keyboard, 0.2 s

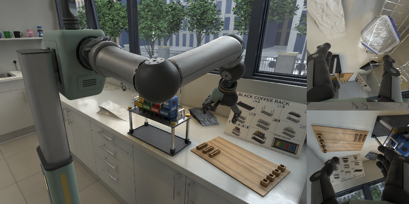R 268 319 726, 9 87 49, -78 -24 57, 98, tips 0 -59 145, 23 57 147, 0 57 147, -23 57 147. L -193 416 1561, 37 93 -6, 61 -19 77, 126, tips 0 76 145, 23 -74 147, 0 -74 147, -23 -101 131. Base. Camera 661, -1 34 94, 100 2 0

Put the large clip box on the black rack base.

L> d1 f18 w10 k2 q6 l6
